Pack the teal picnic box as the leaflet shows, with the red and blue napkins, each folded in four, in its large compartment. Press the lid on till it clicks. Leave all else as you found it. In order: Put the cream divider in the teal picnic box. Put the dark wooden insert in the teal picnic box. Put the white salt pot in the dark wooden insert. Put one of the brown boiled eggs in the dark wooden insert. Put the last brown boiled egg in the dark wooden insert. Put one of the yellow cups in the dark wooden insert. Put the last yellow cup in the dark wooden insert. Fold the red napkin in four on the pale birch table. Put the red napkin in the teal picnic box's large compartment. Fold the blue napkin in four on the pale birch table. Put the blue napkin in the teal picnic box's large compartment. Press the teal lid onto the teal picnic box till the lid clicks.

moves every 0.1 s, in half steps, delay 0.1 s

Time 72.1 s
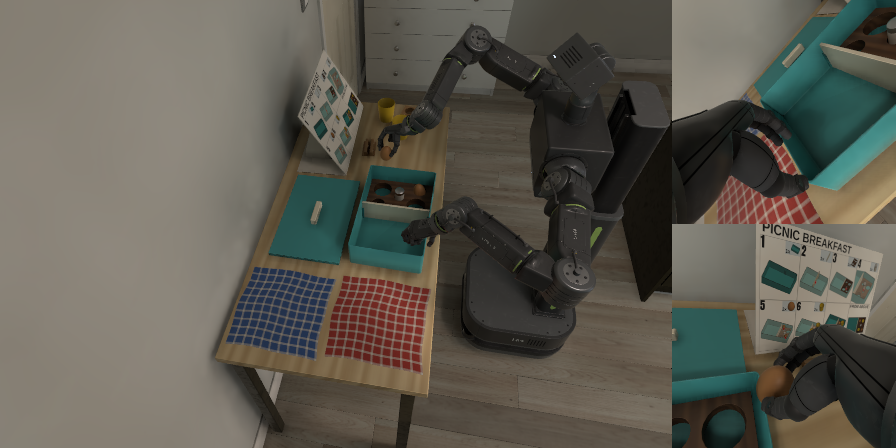C550 R520769541469591475437500578033t512514604i520558605m505561605r492536547l482534543e594707594 L538774450500600500594500466044t513489605i520432605m506432605r491466555l482467549e614738389

R465504367500506502500e453538372
R467530375e452574388
R476564403500504500500e455606418
R486596438e460630453
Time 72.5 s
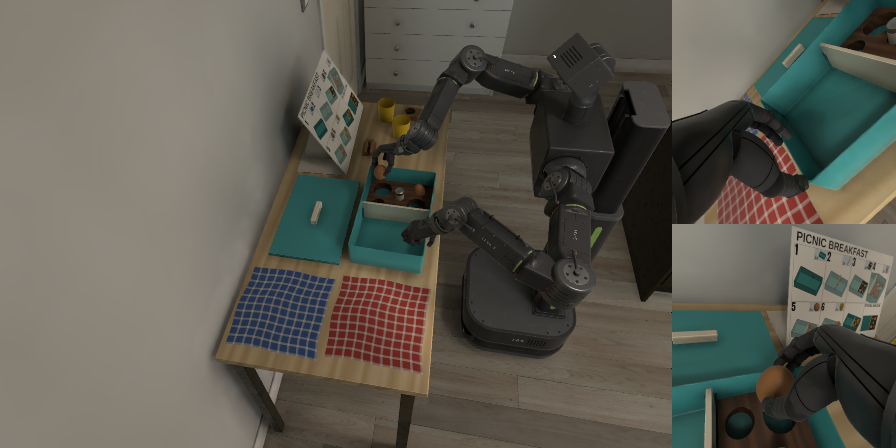C550 R514770519468592476440500580033t512514604i520558605m505561605r492536547l482534543e587711573 L538774450500600500594500466044t513489605i520432605m506432605r491466555l482467549e614738389

R495604472e471622481
R500592492e482606499
R502566502
hold
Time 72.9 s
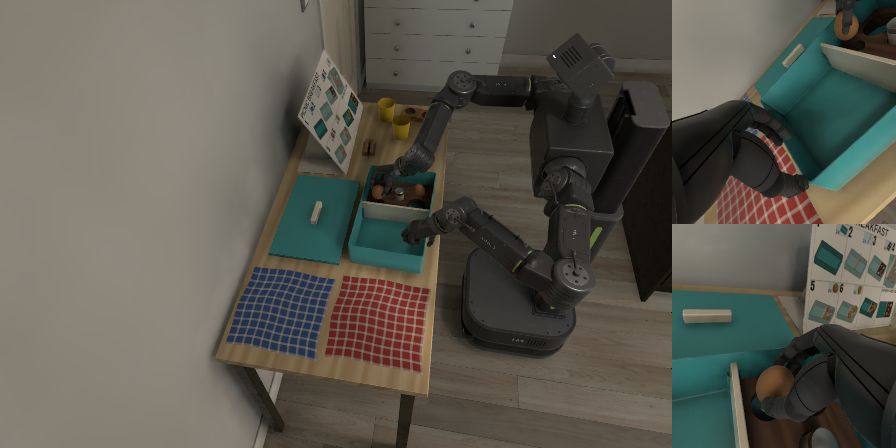C550 R512786514468592476441500580033t512514604i520558605m505561605r492536547l482534543e581730568 L538774450500600500594500466044t513489605i520432605m506432605r491466555l482467549e614739389

Rt501509499i499495499m501495499l500501500
R502504502
hold
hold
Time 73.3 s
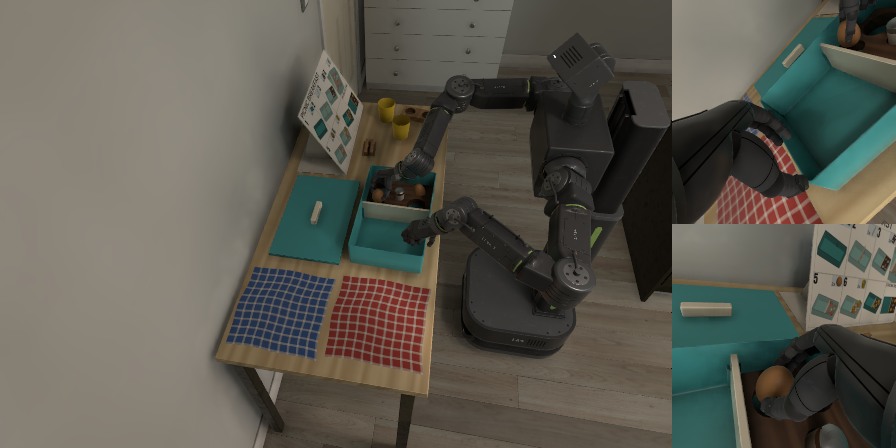C550 R512789514468591476441500580034t512513604i520558605m506561605r492536547l482535543e581735568 L538774450500600500594500466044t513489605i520432605m506432605r491466555l482467549e614738389

hold
hold
R504498504
hold
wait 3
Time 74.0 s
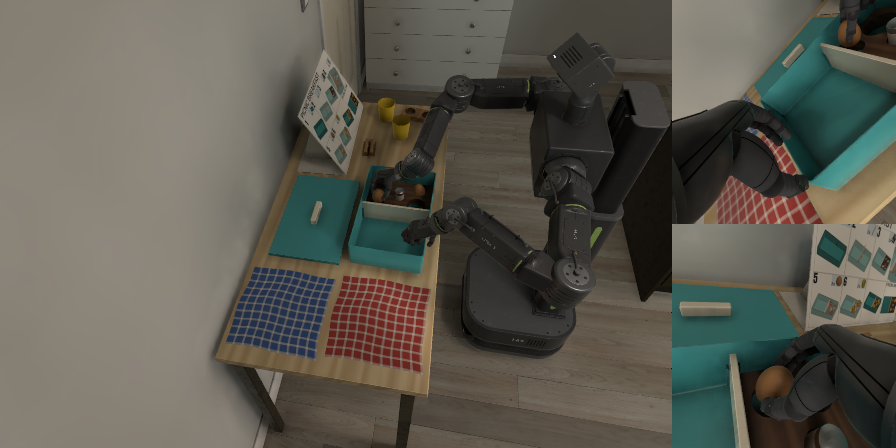C550 R513789514468591476441500580034t512513604i520558605m506561605r492536547l482535543e581735569 L538774450500600500594500466044t513489605i520432605m506432605r491466555l482467549e614738389

R502508502
R502520504
R502530504
R502534502e498534496
R502538502e500544498
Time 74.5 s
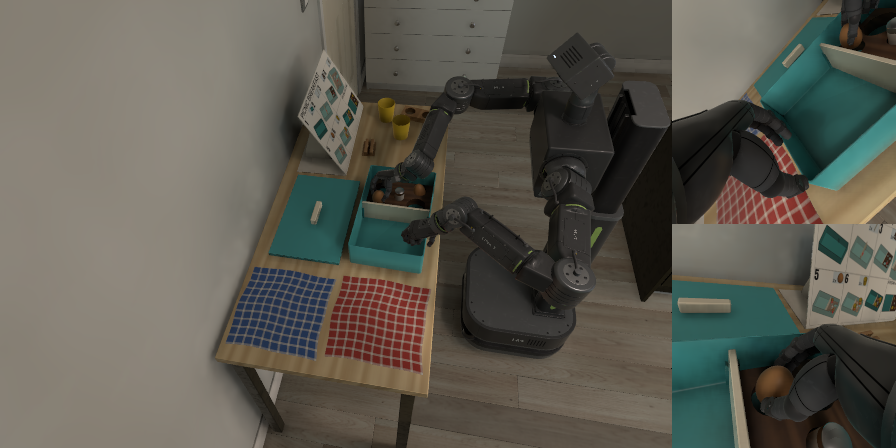C550 R513792514468592476441500580034t512513604i520558605m506561605r492536547l482535543e581736568 L538774450500600500594500466044t513489605i520432605m506432605r491466555l482467549e614738389

R502538500e500542496
R502528502
hold
Rt502510499
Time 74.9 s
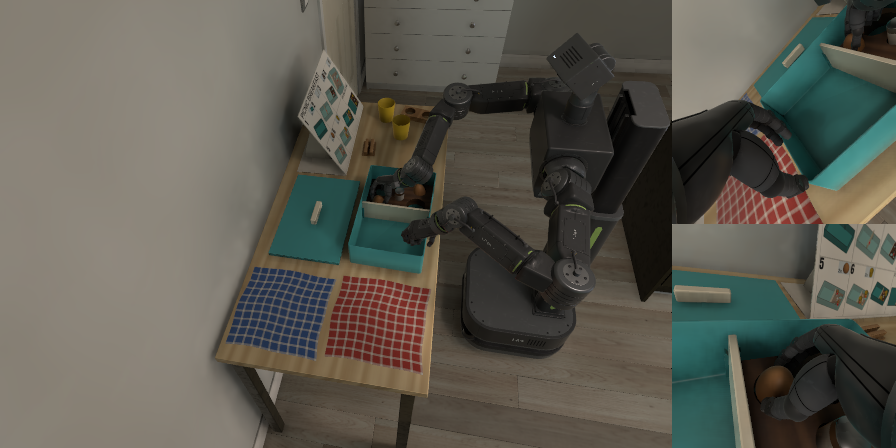C550 R512798514468592476441500580034t512513604i520558605m506561605r492536547l482535543e581742568 L538774450500600500594500466044t513489605i520432605m506432605r491466555l482467549e614739389

R502500502
hold
hold
Rt500505499i499498499m500498499
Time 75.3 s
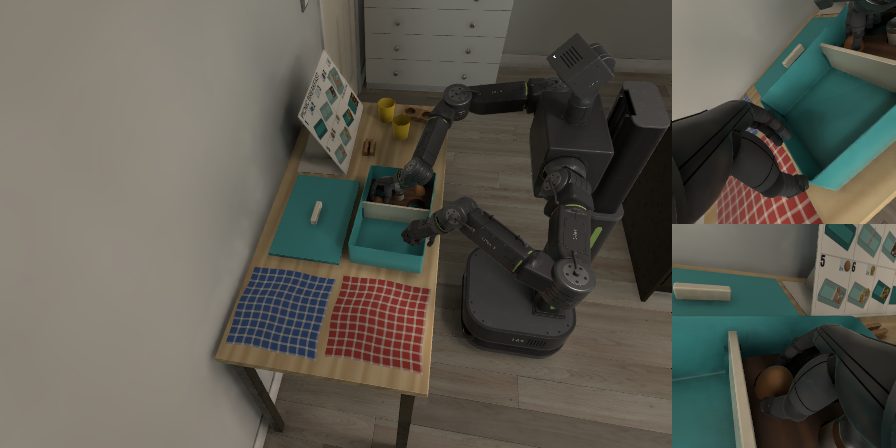C550 R512799514468591476441500580034t513513605i520558605m506560605r492536547l482535543e581742568 L538774450500600500594500466044t513489605i520432605m506432605r491466555l482467549e614739389

R502496502t499500500i500500501m500501500
Rt500499500i500501500
Rt500499500i500502500m500502500
Rt500498500i500502499m500502500
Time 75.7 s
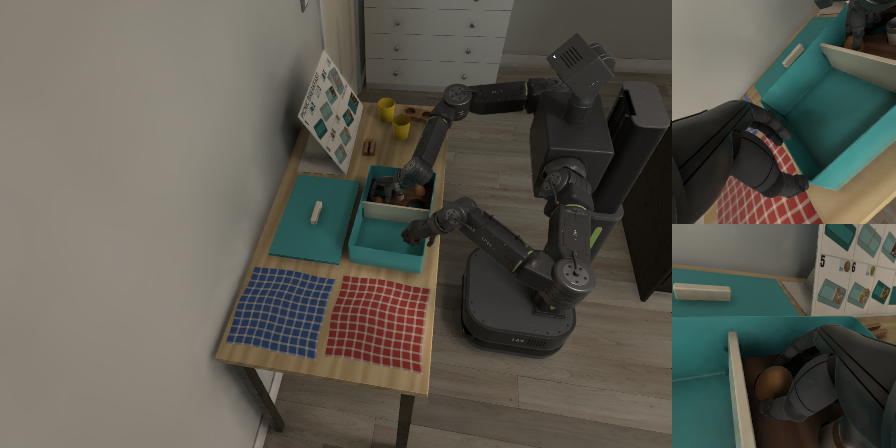C550 R512798514468591476441500580036t513512605i520559606m506562605r492536547l482535543e581742568 L538774450500600500594500466044t513489605i520432605m506432605r491466555l482467549e614739389

Rt500495500i500509500m500507500r500500501l500499502
Rt500497500r500497503
Rt499500500r500498505l501498504
Rt500502500m499504500r500499503l500500503
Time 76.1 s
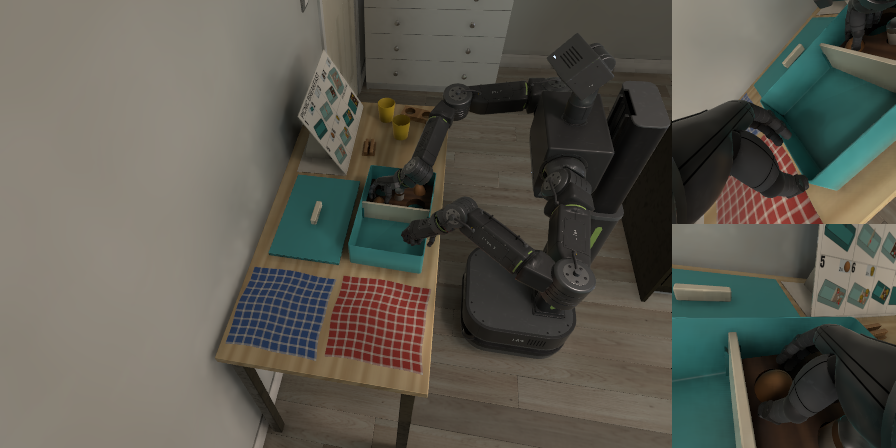C550 R512798514468591476441500580046t513508605i520567606m506566605r492534549l481534545e581742568 L538774450500600500594500466044t513489605i520432605m506432605r491466555l482467549e614739389

Rm499504500r500500502l500500503
R502486502r500500502l500500502
R502464502m499504501
R504430504m499501501r500500502e500450502
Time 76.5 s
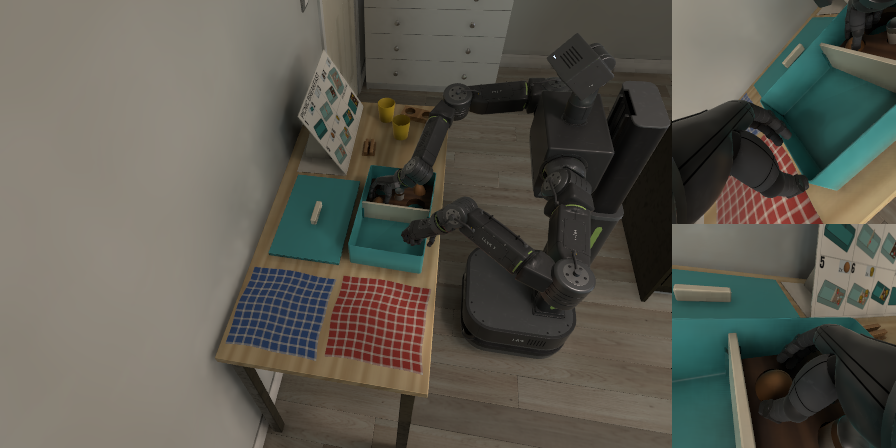C550 R512797514468591476441500580046t513510605i520568606m505570605r492533553l482534548e581742568 L538774450500600500594500466044t513489605i520432605m506432605r491466555l482467549e614739389

R506398510500498500500m500499500r500500502l500500501e504418510
R511388534502490498500t500494500i500506500m501504500e511394532
R523402567506480494500t500488500i500512500m501510500l501499501e525388569
R532432603508470490500t500484500i500516500m500515500e536406605
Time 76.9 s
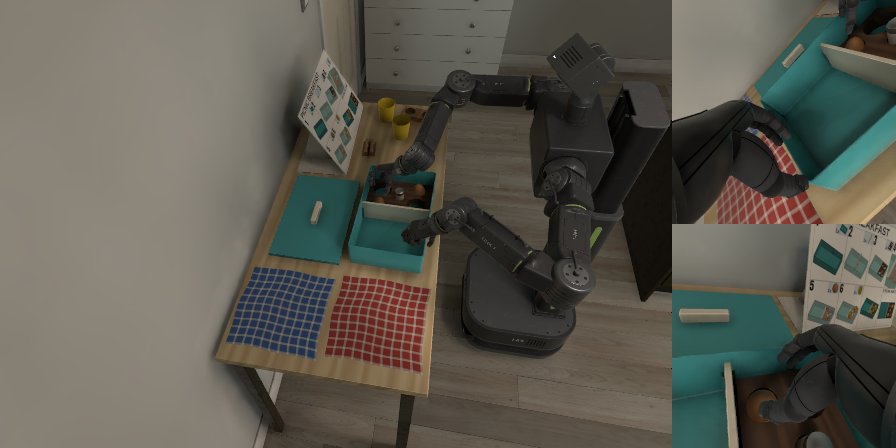C550 R513783517468592476438500579052t513507605i520572606m505572606r492533555l482534549e581731571 L538774450500600500594500466044t513489605i520432605m506432605r491466555l482467549e614739389

R537462629512462488500t500486499i500511500m500513500
R541486641511458486500i500507499
R543498642514456487500i500503499
R545502642514454487500
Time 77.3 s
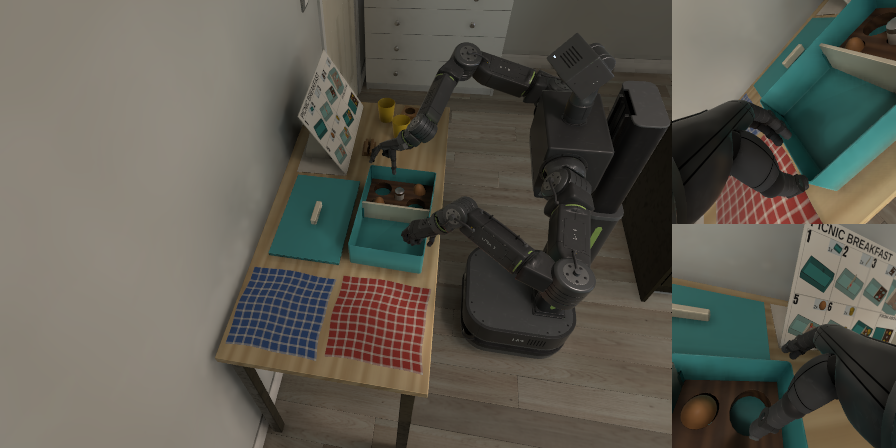C550 R518776536479595476424499565081t513492604i520586605m505587606r492533555l482533550e588719589 L538774450500600500594500466044t513489605i520432605m506432605r491466555l482467549e614739389

R545504642516454489500
R545504642516454489500
R543506642516456489500
R543504642518456491500e592508597
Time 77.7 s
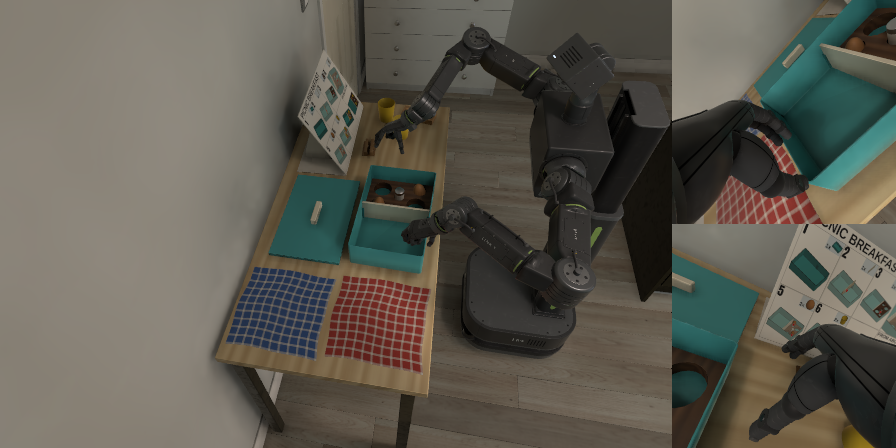C550 R525777559490597480410500544081t513491604i520586605m505588606r492533555l482533550e599718611 L538774450500600500594500466044t513489605i520432605m506432605r491466555l482467549e614738389

R543504642518456493500e595506586
R545504640518456495500
R545504640518456495500
R545504638518456497500
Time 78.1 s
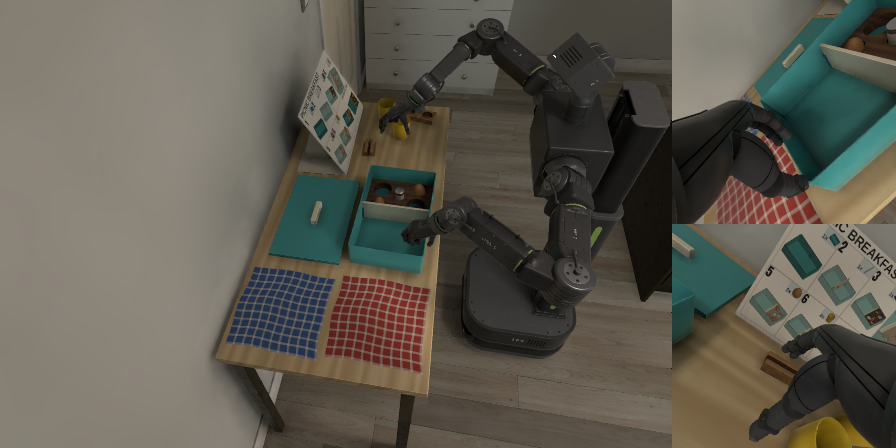C550 R532778582497599488402500520081t513491604i520586605m505588606r492533555l482533550e614719626 L538774450500600500594500466044t513489605i520432605m506432605r491466555l482467549e614738389

R543504634518458497500
R538504619516462499500
R532504595512470500500
R522502565510478500500
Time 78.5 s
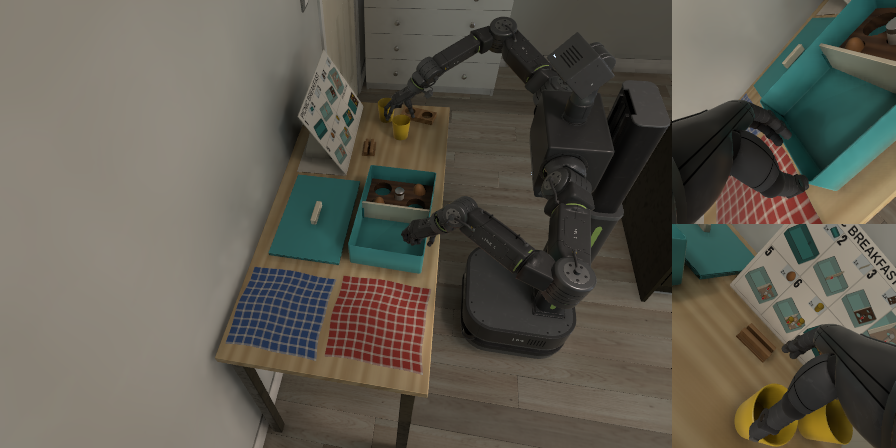C550 R539779603500600497400500498081t513491604i520586605m505588606r492533555l482533550e629724635 L538774450500600500594500466044t513489605i520432605m506432605r491466555l482467549e614738389

R513500538
hold
hold
hold
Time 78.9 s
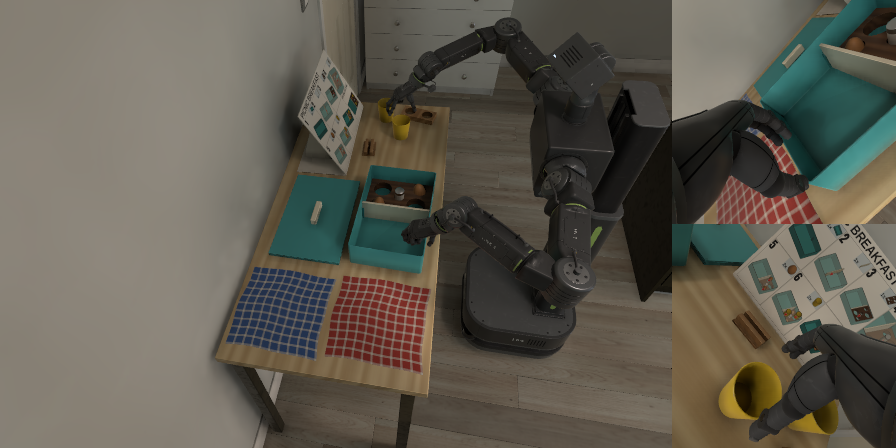C550 R541779610500600500400500490081t513491604i520586605m505588606r492533555l482533550e634726638 L538774450500600500594500466044t513489605i520432605m506432605r491466555l482467549e614738389

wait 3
R500500498
hold
hold
R502498498
hold
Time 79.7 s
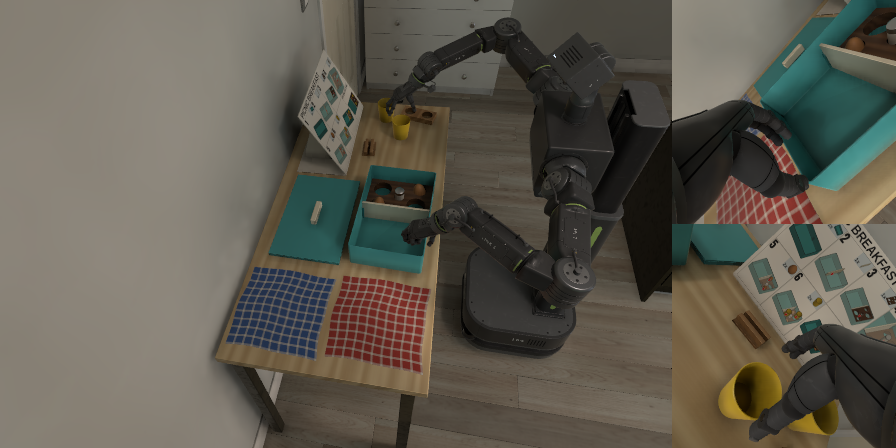C550 R540779609500600500400500491081t513491604i520586605m505588606r492533555l482533550e634726637 L538774450500600500594500466044t513489605i520432605m506432605r491466555l482467549e614738389

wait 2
R502514500
R502532500
R502550500e490510498
R502558500t500505501i500499500m500498500e490512498
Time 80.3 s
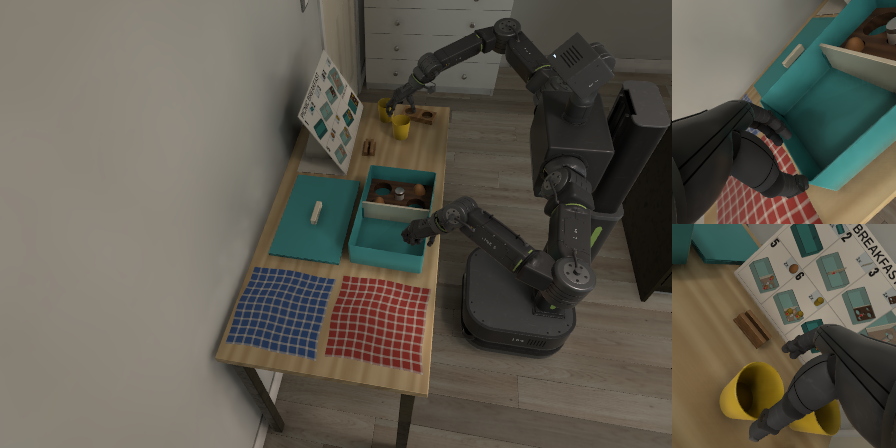C550 R540781609500600500400500490081t513491604i520586605m505588606r492533555l482533550e633727637 L538774450500600500594500466044t513489605i520432605m506432605r491466555l482467549e614738389

R502554500t500507501i500496500m500496500e490512498
R502544500t500507501i500497500e490512498
R504528500i500500499m500496500
Rt500503500i500503499m500496500
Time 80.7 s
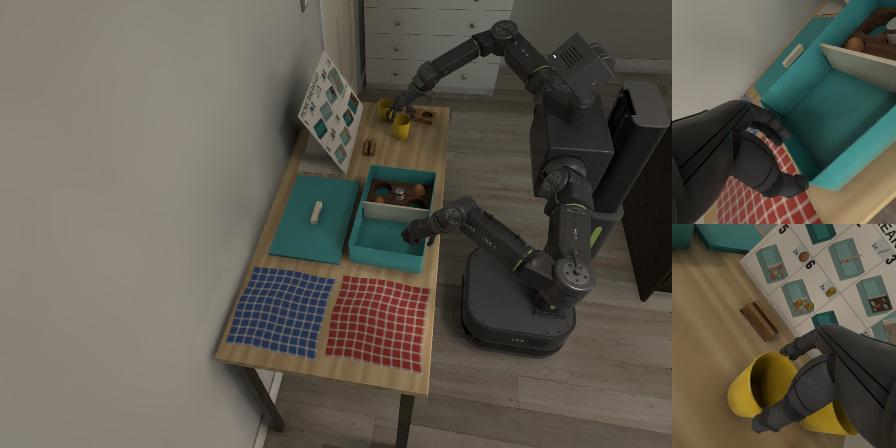C550 R540790609500600500400500490072t513497605i520580607m505584606r492533555l482533550e632729637 L538774450500600500594500466044t513489605i520432605m506432605r491466555l482467549e614739389

Rt500498500i500507498m500496500
Rm500496499
Rm500496500
Rt500499500m500495500
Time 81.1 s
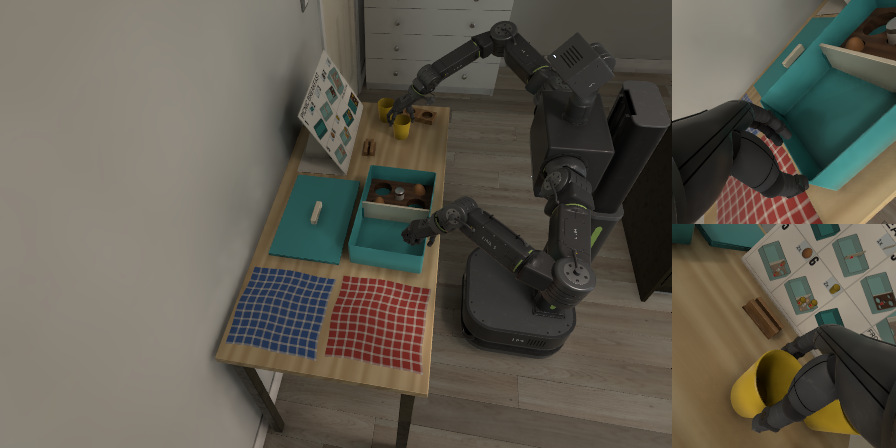C550 R541792609500600500400500490072t513496605i519583606m505579605r492533555l482533550e632729637 L538774450500600500594500466044t513489605i520432605m506432605r491466555l482467549e614739389

R502498500m500495500
Rt500499500m500495500
Rt500501500m500499500
Rt500508501i500499500m500498499
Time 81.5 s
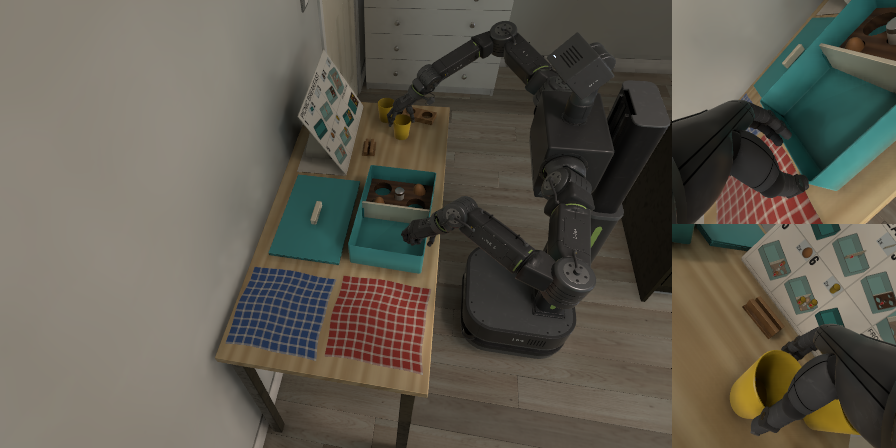C550 R540792609500600500400500491073t513494605i519585606m505575605r492533555l482533550e632729637 L538774450500600500594500466044t513489605i520432605m506432605r491466555l482467549e614739389

R502486500t500515502i500496501m500496499r500500498l500500498
R502466500t500516502i500495501m500493499
R501442484t500512501m500491499r500500497
R502428458500496500500t500512501m500490499l501500498
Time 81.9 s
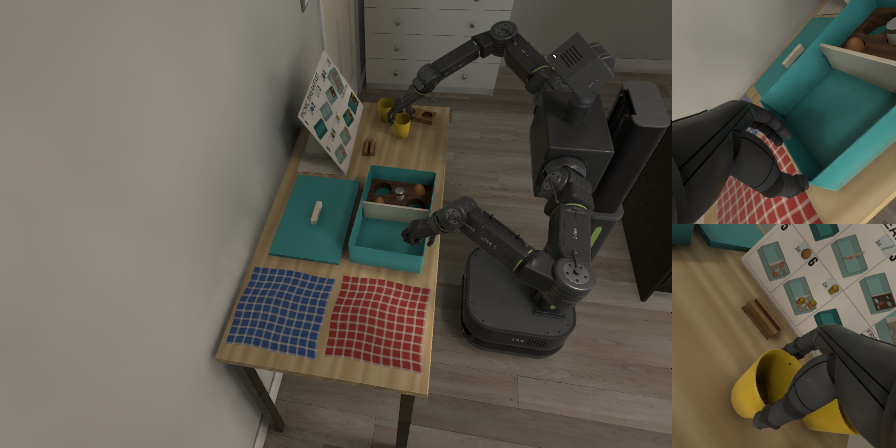C550 R540790609500600500400500491066t513500605i519581607m505575605r492533554l482533548e632729637 L538774450500600500594500466044t513489605i520432605m506432605r491466555l482467549e614739389

R503428422500492500500r500500498
R504436392500488500500r500500498l501500498e467462479
R505446374500486500500e459458474
R507452366500486500500r500500498l500500498e449458466
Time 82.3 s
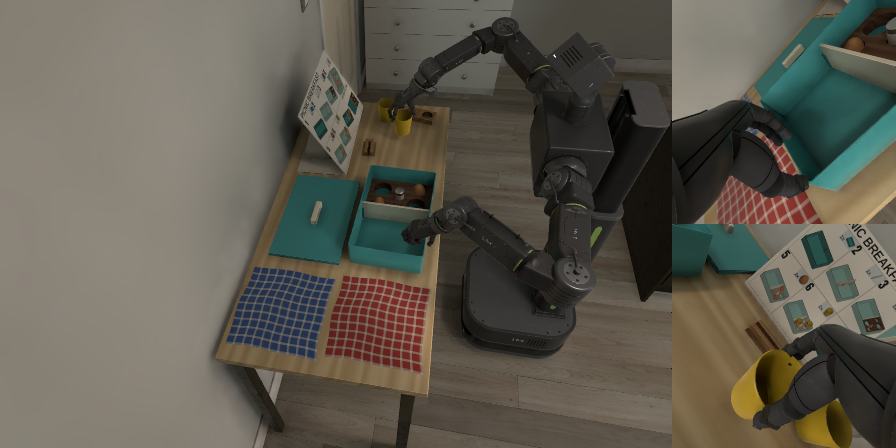C550 R541779599500600500401500487065t513499605i519580607m505574605r492533551l483533546e630724636 L538774450500600500594500466044t513489605i520432605m506432605r491466555l482467549e614739389

R507454362498486500500e444458460
R507456360498486500500
R507456360498484500500r500501498l500501499
R507456362500484500500
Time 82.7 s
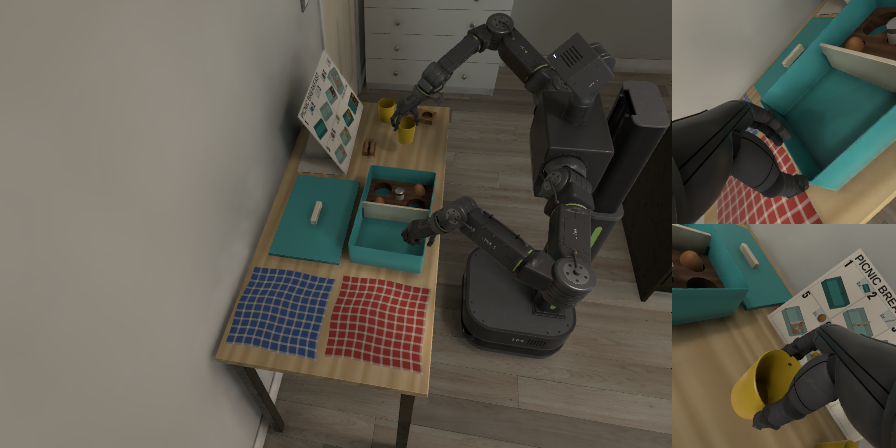C550 R541772577500600500402500480065t513499605i519580607m505574605r492533549l483533545e622717630 L538774450500600500594500466044t513489605i520432605m506432605r491466555l482467549e614739389

R507456362500486500500
R507456362498486500500e437456428
R507456360498486500500r499501499l500501499e439456420
R507456362498486500500e443458416
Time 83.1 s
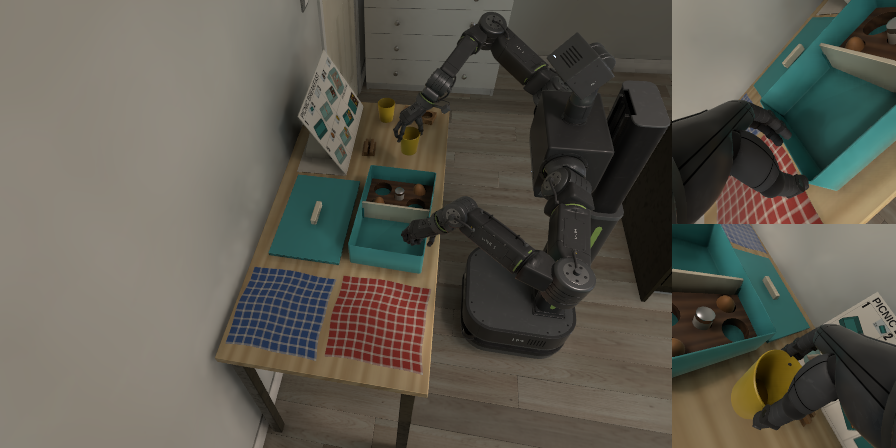C550 R542765555500600501404500472065t513499605i519580607m505574605r492534548l482534544e612711620 L538774450500600500594500466044t513489605i520432605m506432605r491466555l482467549e614739389

R509456362498484500500e445464412
R509456362500484500500e449468408
R509462362500484502500e450472402
R507472362498486502500r500501500e452480398
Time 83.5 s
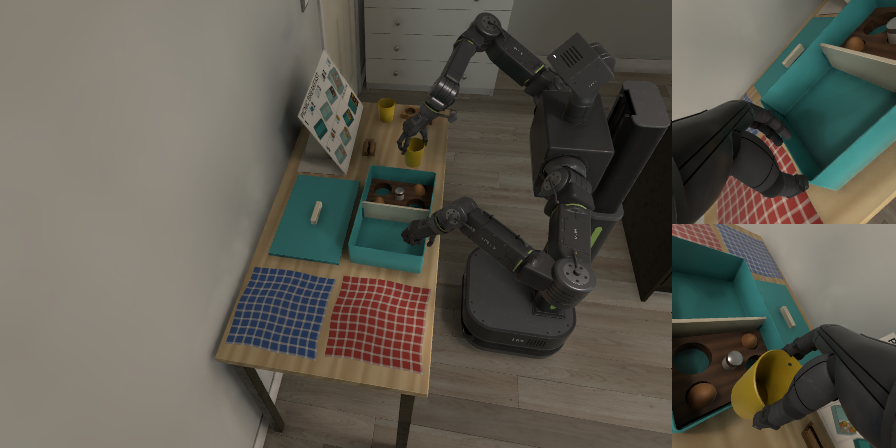C550 R543758533501600500407501464065t513499605i519580607m505574605r491535547l482535543e603704606 L538774450500600500594500466044t513489605i520432605m506432605r491466555l482467549e614738389

R507506378498488502500e455496408
R507556408498490500500e457518430
R504598444
R503622476
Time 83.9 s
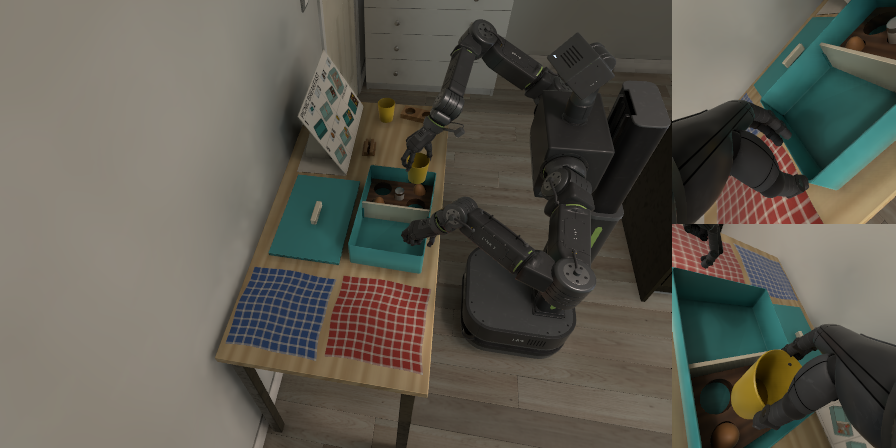C550 R544758512500600501410500457065t513499605i519580607m505574605r492535547l482535543e595702591 L538774450500600500594500466044t513489605i520432605m506432605r491466555l482467549e614738389

R504616492
R504596500
R504566502
R504536502
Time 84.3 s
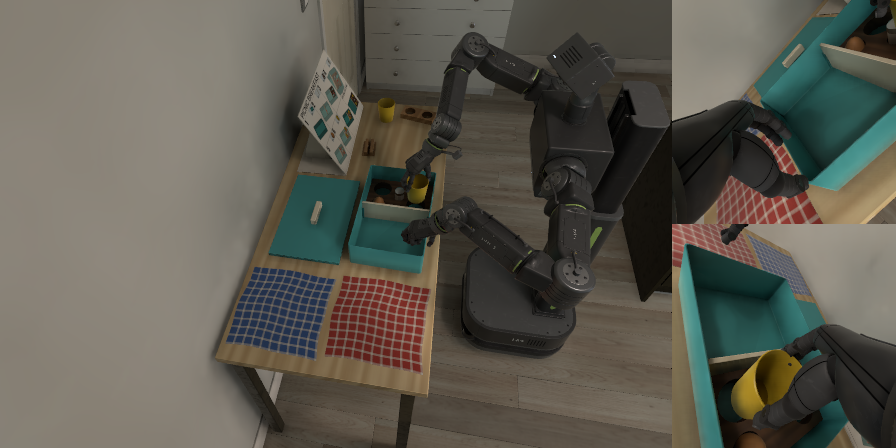C550 R544776509500600500410500456065t513499605i519580607m505574605r492535547l482535543e590710587 L538774450500600500594500466044t513489605i520432605m506432605r491466555l482467549e614738389

R504516502
hold
hold
hold
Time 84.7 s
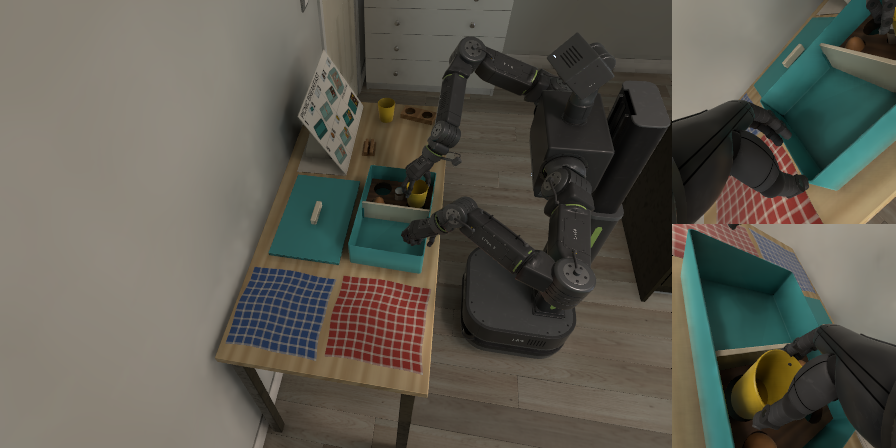C550 R544781509500600500410500456065t513499605i519580607m505575605r492535547l482535543e589712587 L538774450500600500594500466044t513489605i520432605m506432605r491466555l482467549e614738389

hold
hold
R502498504
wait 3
R502498502
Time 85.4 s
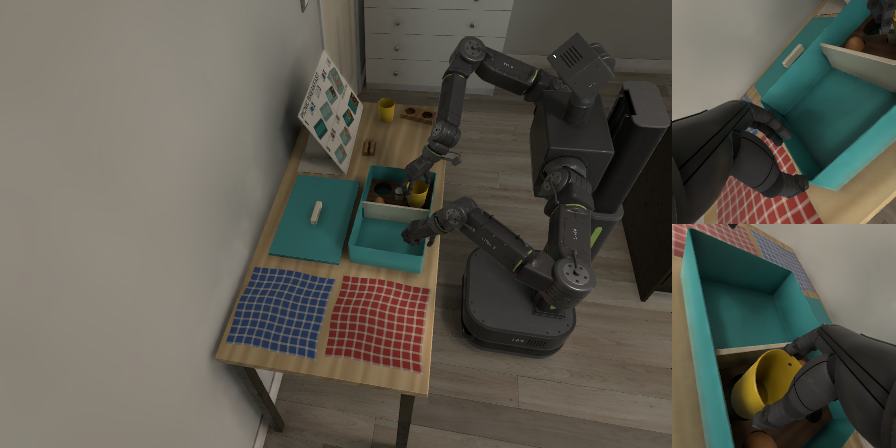C550 R544781509500600500410500456065t513499605i519580607m505575605r492535547l482535543e589713587 L538774450500600500594500466044t513489605i520432605m506432605r491466555l482467549e614738389

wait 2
R502510500498500502500
R502520498496500502500
R502530498
R502536500
R502540502
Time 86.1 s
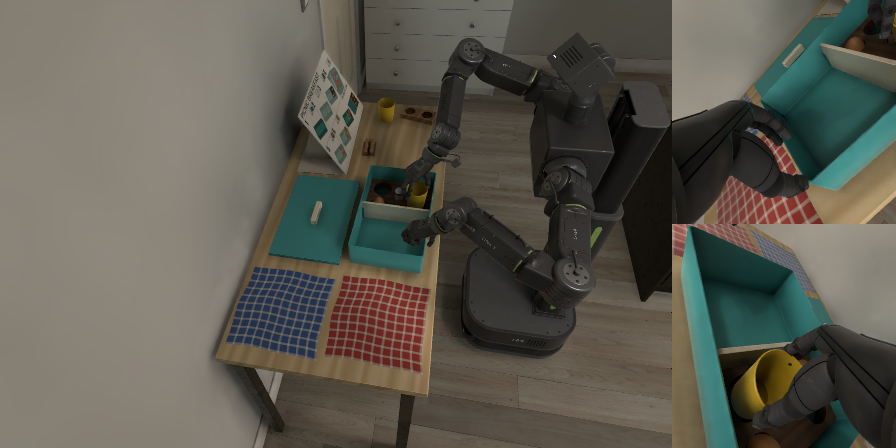C550 R544783508500600499410499456065t513499605i519580607m505575605r492535547l482535543e588714587 L538774450500600500594500466044t513489605i520432605m506432605r491466555l482467549e614738389

R504540502
R504530502
hold
R502506502
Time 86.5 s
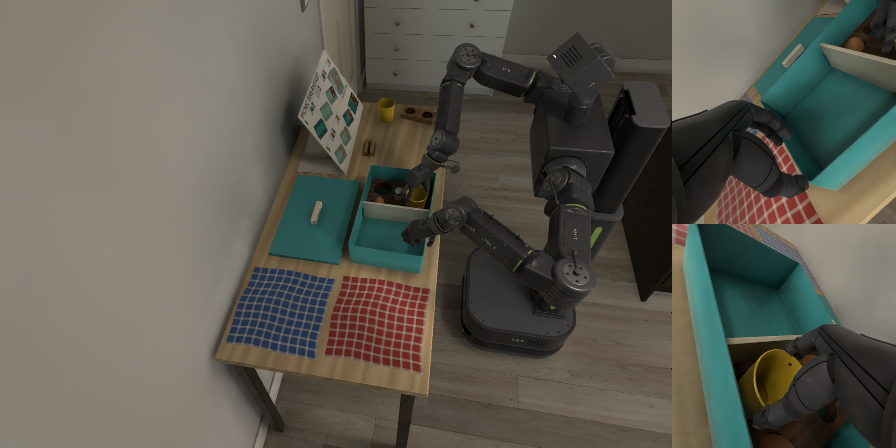C550 R544790508500600498410499456065t513499605i519580607m505575605r492535547l482535543e587718587 L538774450500600500594500466044t513489605i520432605m506432605r491466555l482467549e614738389

hold
hold
hold
Rt499506501i499500500m500496500
R502496500t500499500i500501500m500499500
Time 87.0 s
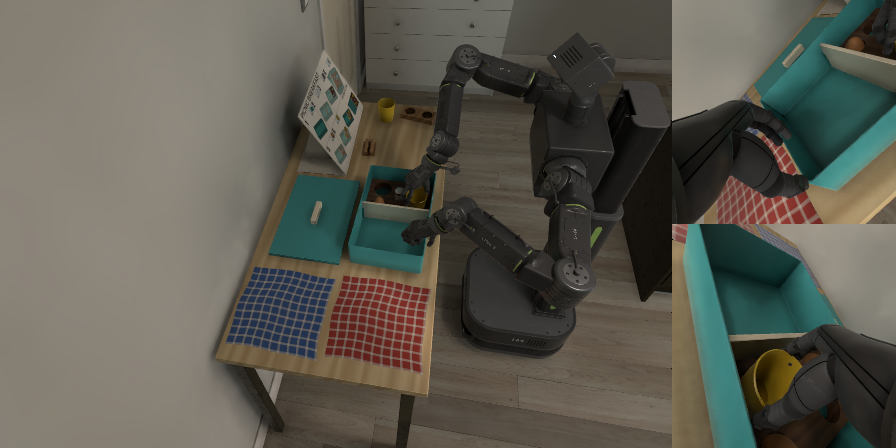C550 R544791509499600498410499456065t513499605i519580607m505575605r492535547l482535543e587719587 L538774450500600500594500466044t513489605i520432605m506432605r491466555l482467549e614738389

Rm500501500
Rt500499500i500501500m500501500
Rt500499500i500501500m500501500
hold
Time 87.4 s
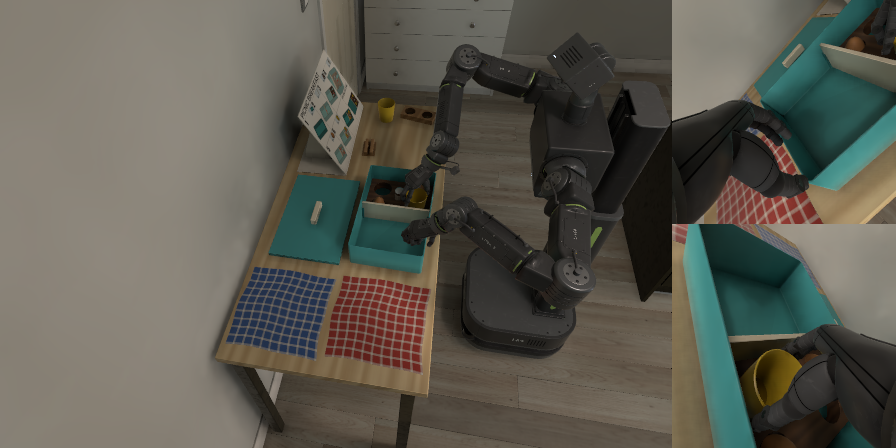C550 R544791508500600498410499456069t513497605i519581607m505576605r492535547l482535543e587719587 L538774450500600500594500466044t513489605i520432605m506432605r491466555l482467549e614738389

hold
hold
R504474502i500498500
R502452504500502500500t500499500i500499500m500502500
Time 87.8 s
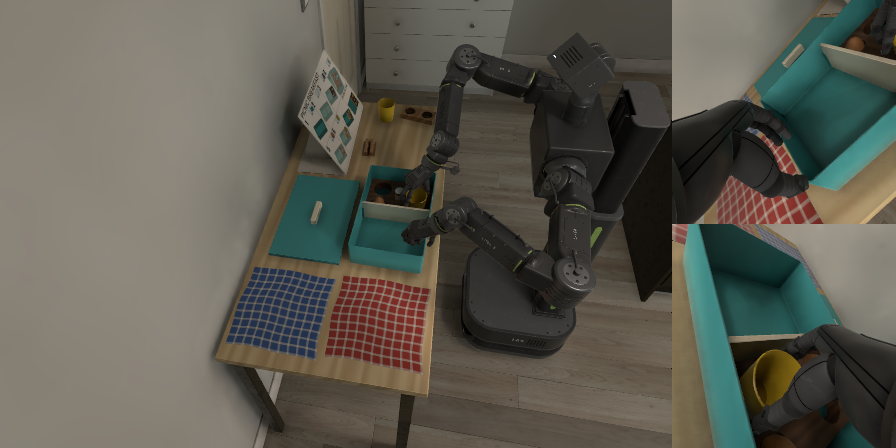C550 R544790508500600498410499456071t513496605i519582607m505577605r492535547l482535543e587719587 L538774450500600500594500466044t513489605i520432605m506432605r491466555l482467549e614738389

R498440510502514502500t500496499i500503499m500507500r500499502l500499502e514456493
R495444514506528502500i501505499m500511500r500499505l500498504
R491460520508540502500t500497499i501505499l500499503
R489476524510546502500t500498499i500504499
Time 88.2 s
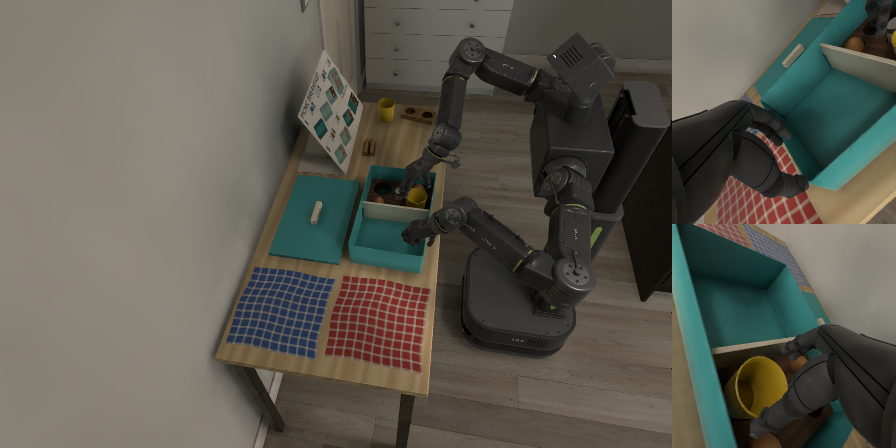C550 R543782510499600500407499464080t513493604i520585606m505586606r492534551l482533546e589713586 L538774450500600500594500466044t513489605i520432605m506432605r491466555l482467549e614738389

R487490535512548502500r500500502l500500501
R486494547512548502500l500500501
R485496575512548502500t500499500r500500502l500500501
R484496601510546502500l500500501
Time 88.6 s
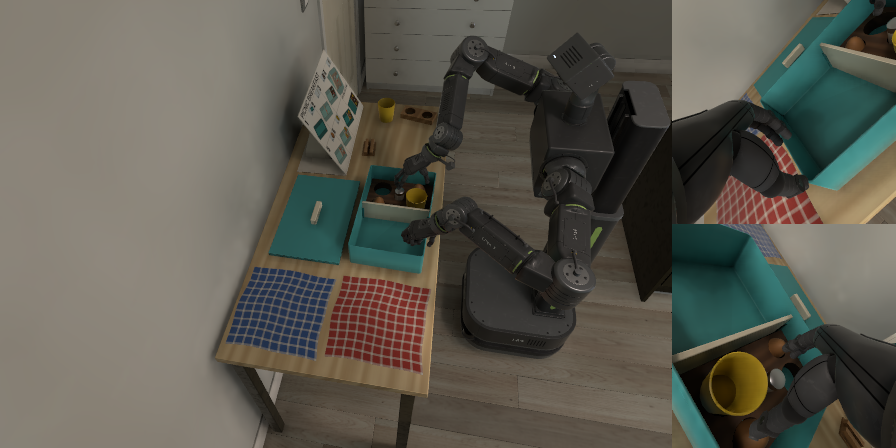C550 R540780516499600506401500490081t513491603i520587605m505588605r492534553l482533547e589709583 L538774450500600500594500466044t513489605i520432605m506432605r491466555l482467549e614739389

R485496625510540502500r500500502l501500501
R487498639508532500500l501500501
R489498646506524500500l500500501
R490498648506520498500l500500501
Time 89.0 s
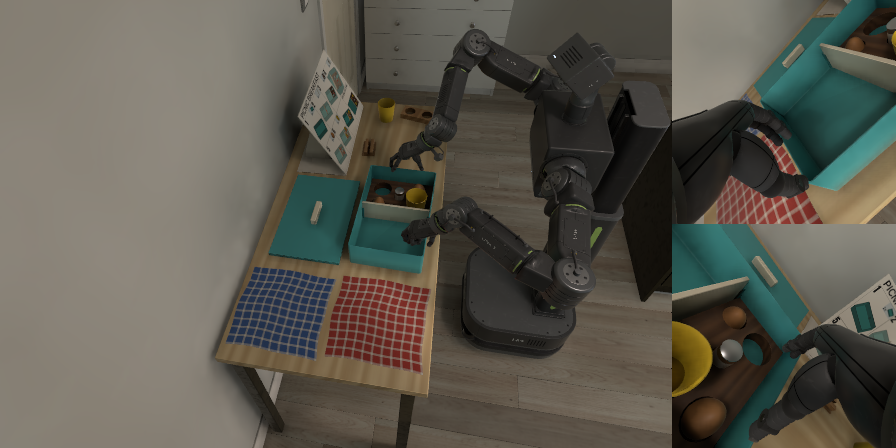C550 R538780535501599511401499511081t513491604i520587605m505588605r492534555l482533548e592708590 L538774450500600500594500466044t513489605i520432605m506432605r491466555l482467549e614739389

R490498648506518498500l500500501e545500582
R490498648504518498500e547502576
R490500648504518500500e549504574
R490500648504518500500
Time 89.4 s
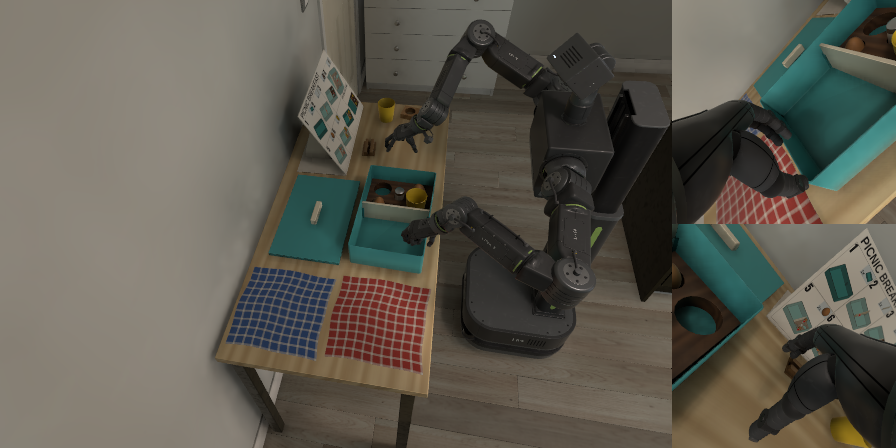C550 R535780559503599513402500521081t513491604i520587605m505588605r492534555l482533549e599708603 L538774450500600500594500466044t513489605i520432605m506432605r491466555l482467549e614739389

R490498648504518500500
R490498648506516498500
R490498648506516498500e544534562
R490500648504518498500e542538558
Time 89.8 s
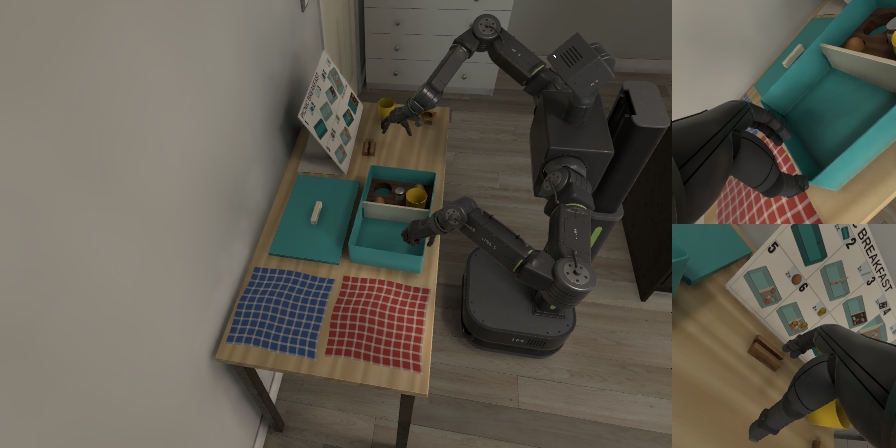C550 R533780582505599515405500530081t513491604i520587605m505588605r492534555l482533549e607709615 L538774450500600500594500466044t513489605i520432605m506432605r491466555l482467549e614738389

R490500648504518500500
R490500648504518500500e536536545
R490500648506518500500e531540539
R490498648506518498500
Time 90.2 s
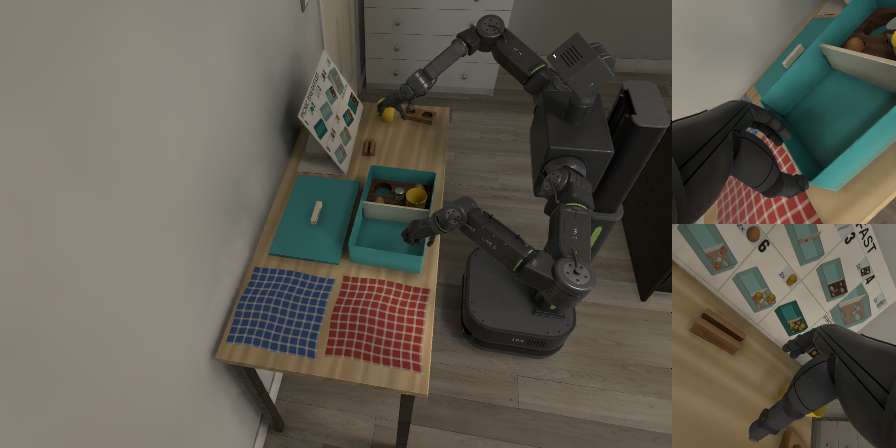C550 R531780606507598516408500540081t513491604i520587605m505588605r492534555l482533549e614715624 L538774450500600500594500466044t513489605i520432605m506432605r491466555l482467549e614738389

R489498644504516498500
R491498636504516498500
R494498612504512500500
R495498586504510500500
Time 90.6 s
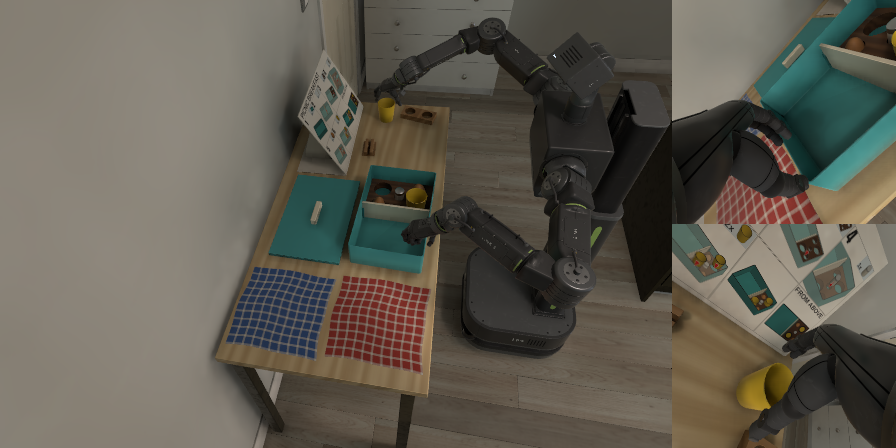C550 R529780629510598517412501548081t513491604i520587605m505588605r492534555l482533549e617720628 L538774450500600500594500466044t513489605i520432605m506432605r491466555l482467549e614738389

R498498550
R499498524
hold
hold
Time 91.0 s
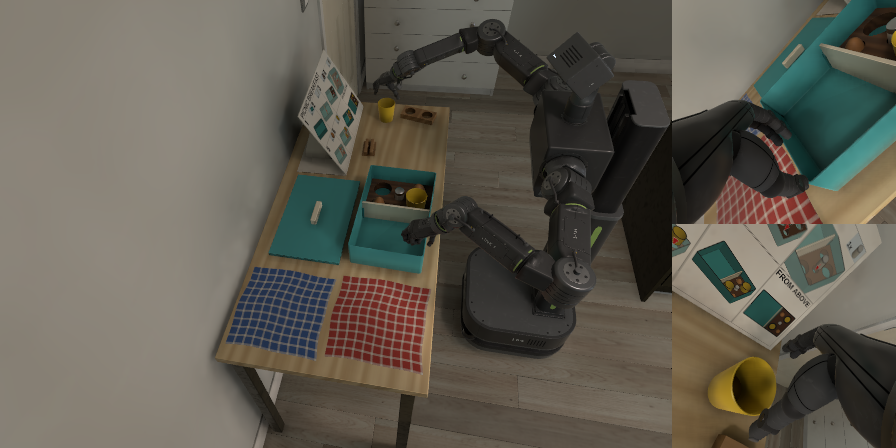C550 R528780638511598518414501551081t513491604i520587605m505588605r492534555l482533549e618722629 L538774450500600500594500466044t513489605i520432605m506432605r491466555l482467549e614738389

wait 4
R502498498
hold
hold
hold
R502516500
R502532500
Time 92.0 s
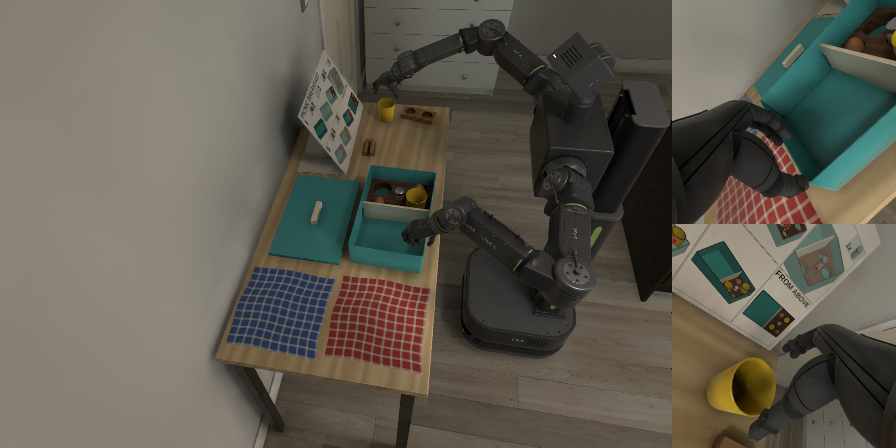C550 R528779637511598518414500551081t513491604i520587605m505588605r492534555l482533549e618722629 L538774450500600500594500466044t513489605i520432605m506432605r491466555l482467549e614738389

R502550500
R500556500t500502501i500497501m500497500
R502554502t500504501i500495501m500495500
R502544502t500505501i500496500
